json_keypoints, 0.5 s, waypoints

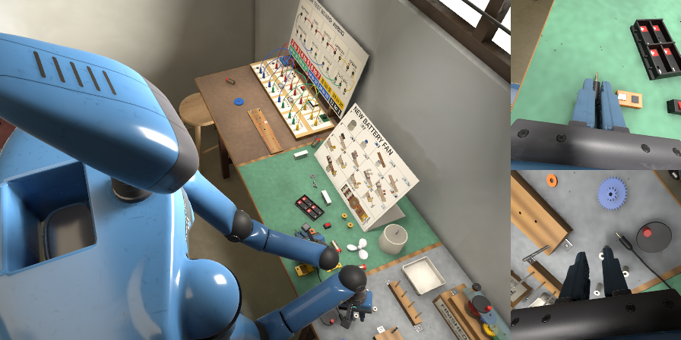R 518 -229 103, 16 -22 -96, -79 55 -26, 21. L 498 122 23, -1 76 -65, 100 1 0, 10. Base. Camera 82 -454 1339, 23 56 -80, 93 -37 0
{"right": {"points": [498.3, -202.5, 218.6, 534.5, -240.3, 108.7, 501.7, -217.7, 97.8]}, "left": {"points": [499.3, 30.5, 100.5, 513.1, 122.1, 22.7, 482.8, 121.7, 22.8]}, "base": [0.0, 0.0, 0.000]}

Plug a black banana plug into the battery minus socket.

{"right": {"points": [497.9, -202.5, 219.0, 534.1, -240.3, 109.0, 501.3, -217.7, 98.2]}, "left": {"points": [498.7, 62.0, 144.8, 508.1, 119.8, 39.6, 487.8, 119.6, 39.6]}, "base": [0.0, 0.1, 0.000]}
